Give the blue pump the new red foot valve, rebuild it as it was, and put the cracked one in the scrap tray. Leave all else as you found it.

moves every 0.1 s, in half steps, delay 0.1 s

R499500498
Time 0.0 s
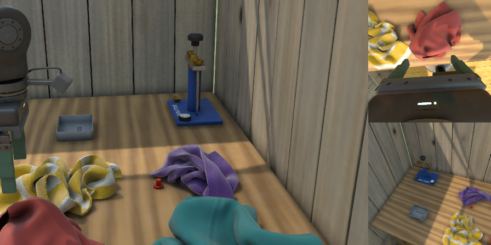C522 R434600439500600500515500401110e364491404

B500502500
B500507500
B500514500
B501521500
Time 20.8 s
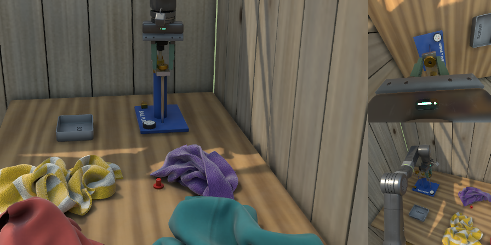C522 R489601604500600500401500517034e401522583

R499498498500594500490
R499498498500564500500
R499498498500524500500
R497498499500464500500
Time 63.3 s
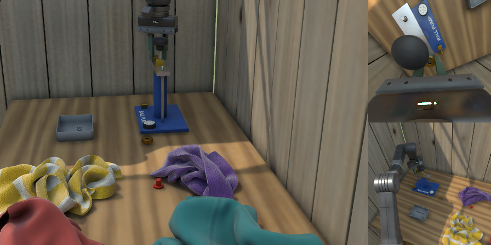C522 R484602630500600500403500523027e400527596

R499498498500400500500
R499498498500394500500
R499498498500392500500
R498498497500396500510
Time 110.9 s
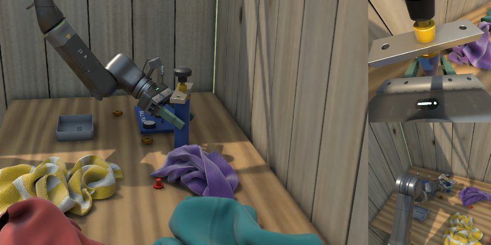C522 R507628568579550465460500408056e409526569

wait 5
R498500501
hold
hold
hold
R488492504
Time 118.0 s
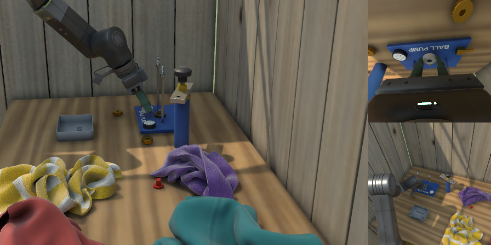C522 R477638616546588508484500599033e392518591

R496518498500500500513
R499508498
hold
hold
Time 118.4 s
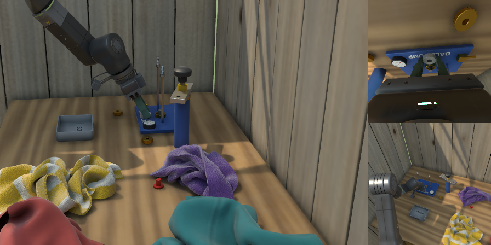C522 R477641616546588507484500599038e393520592

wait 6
R498498497
hold
hold
hold
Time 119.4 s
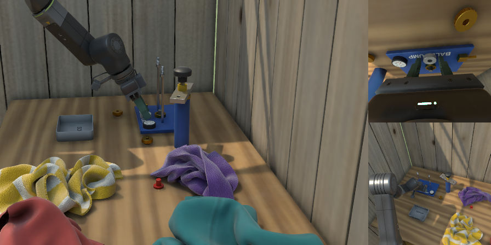C522 R477641616546588507484500599046e393519592

R499488498
R500476500500500500481
R506466501
R516464501
R534466503
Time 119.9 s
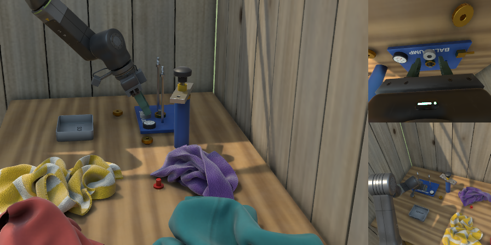C522 R477637616546588508484500599046e391518591

R548472506
R542482505
R527486503
R511492502
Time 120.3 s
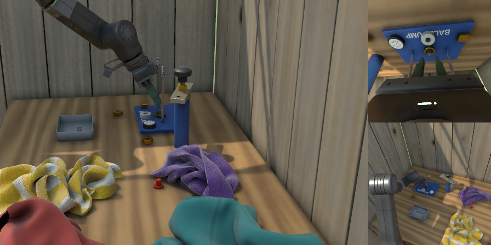C522 R486631617546589507484500599027e393519590

R502496499
hold
hold
R499506498
R499516498
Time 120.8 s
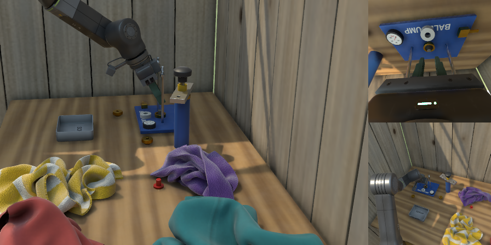C522 R488630618546588507484500599027e394519590

R499526498
R499532498502500499500
R499528498
R499518498
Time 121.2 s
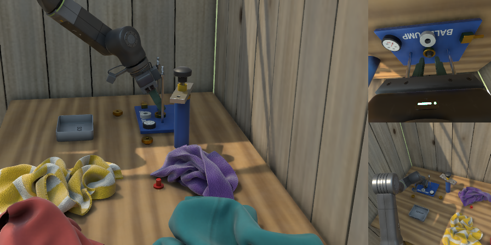C522 R488637618546588508484500599027e396522592

hold
hold
R498498497500500500482
hold
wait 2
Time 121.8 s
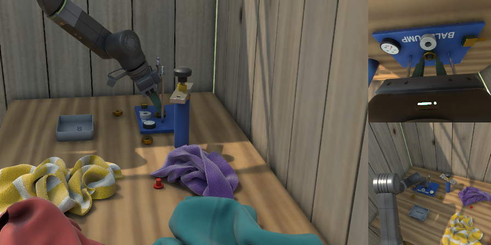C522 R488638618546588508484500599027e397523592

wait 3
R499498498500500500497
hold
hold
R497486499
R496472498
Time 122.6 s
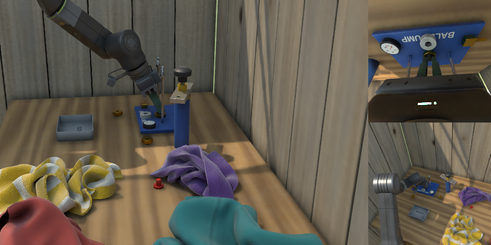C522 R488638618546588508484500599011e397523592

R489462495500504500500
R476460490501510502500
R445468477503522505500
R417478465503534508500
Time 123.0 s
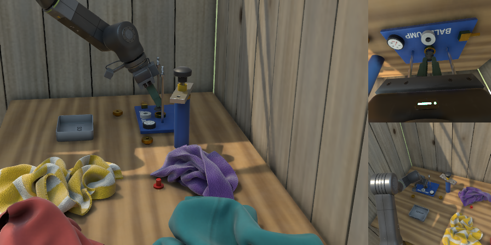C522 R485631617546589506487499599011e393519590

R397486457501542509500
R387492452500548507500
R382496448499548506500
R382496448498548501500
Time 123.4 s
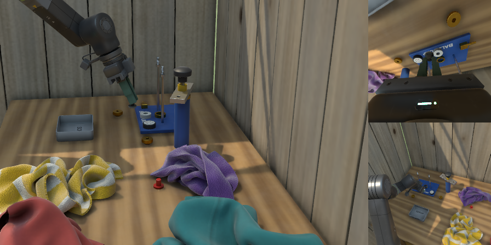C522 R464628608541591495518498598011e381509587

R382496448496546498500
R384496451497542495500
R396498455497536495500
R415502461497528495500
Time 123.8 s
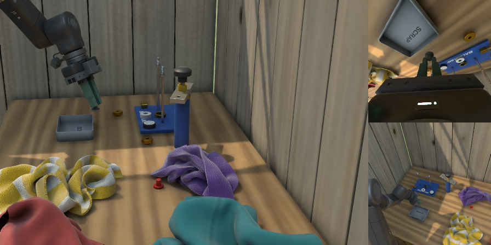C522 R439627597538590480549499587011e368502583

R442508472495520496500
R465510485
R485508493498504501500
hold
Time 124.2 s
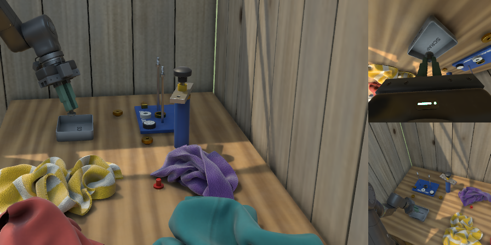C522 R426628591538588471562499579011e363500583

hold
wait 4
R500500500
hold
hold
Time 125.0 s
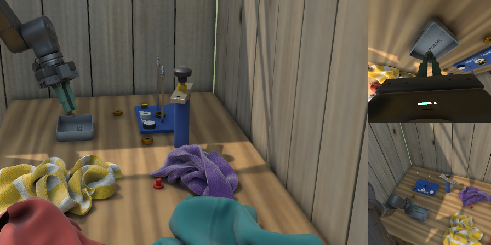C522 R425629591537588471562500578011e363500583

R499500498
hold
R499506498
R497516499
R499530498
R499546498
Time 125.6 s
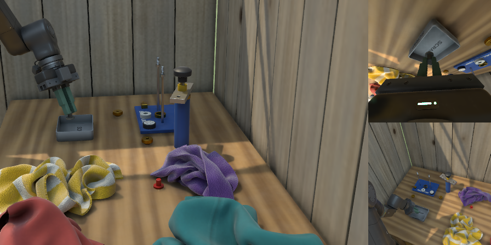C522 R425632591537588471562500578011e364501585

R499546498
R499534498
R499518498500500500516
hold
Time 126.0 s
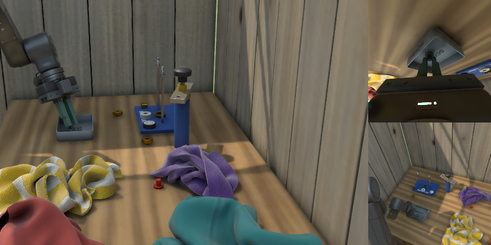C522 R425640591537588471562500578011e371505590

hold
hold
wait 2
R499486498
R499470498
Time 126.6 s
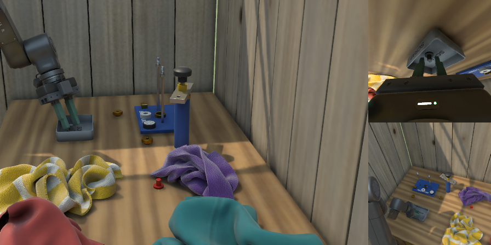C522 R425641591537588471562500578027e372506590

R501456497
R506448491502502499500
R520456469502506499500
R536470446500510500500
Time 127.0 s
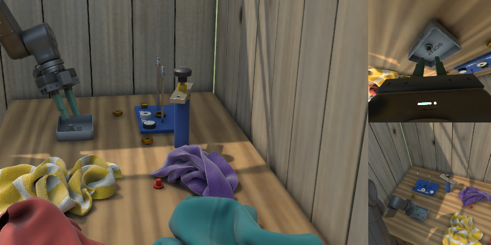C522 R426632590537588471563499578027e366501585

R553486422501514502500
R563494405499516503500
R569498396498516504500
R569500396498514504500
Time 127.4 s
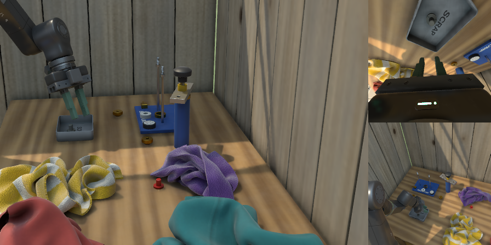C522 R437628575533589468570500571027e370500576

R569502396497512502500
R571502395498512501500
R572502397498510501500
R572500397500508500500
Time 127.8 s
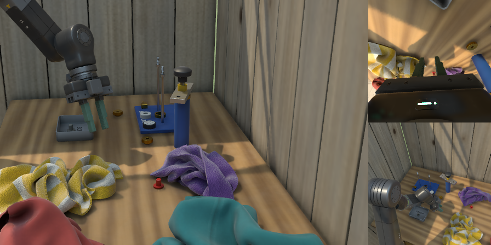C522 R452629552527590464577503564027e381504568

R572502397499506498500
R573502398498504497500
R577504401498502497500
R578504405498500497500
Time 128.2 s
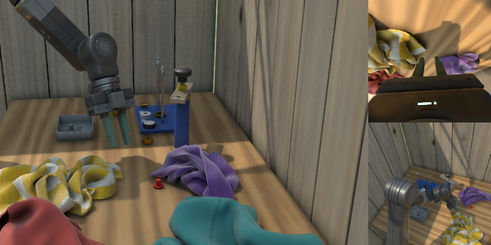C522 R468629530525590463580503560027e392509558

R575510422498498494500
R568514443
R551516468499496496500
R531514486
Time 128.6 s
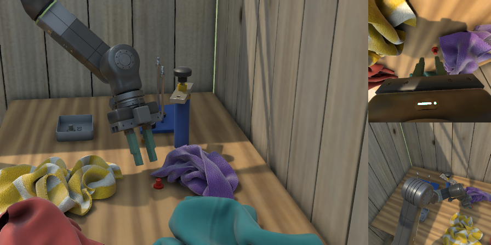C522 R484632512527589463579501561027e403518549

R513506498
hold
hold
R498500501
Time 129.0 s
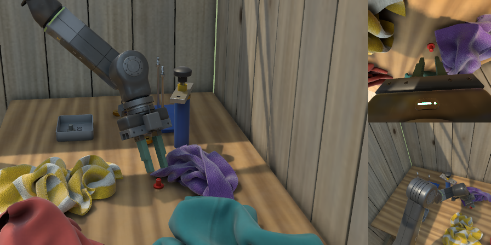C522 R489634510529588463579500562027e406521548

hold
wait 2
R497498502
hold
hold
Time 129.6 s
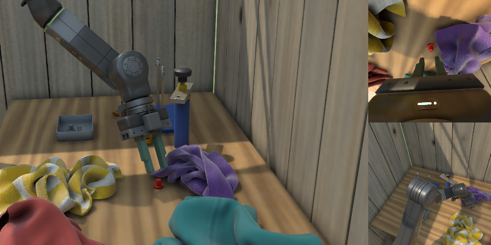C522 R489634511529588463579500562027e406521548

hold
R502504503
R506514505
R505526504
R501532502
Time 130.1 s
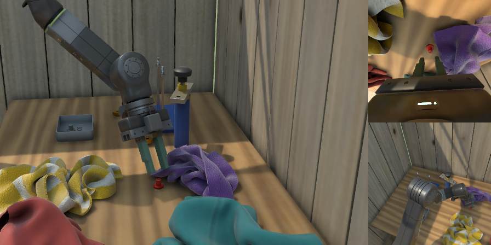C522 R490635511529588463579500562027e407522549

R498528501
R498518501
R498506501
R498500501
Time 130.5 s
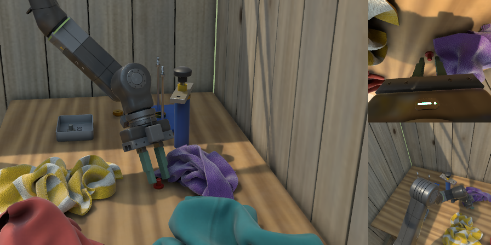C522 R490641511529588463579500562027e410525548

hold
R500498500500500500482
hold
hold
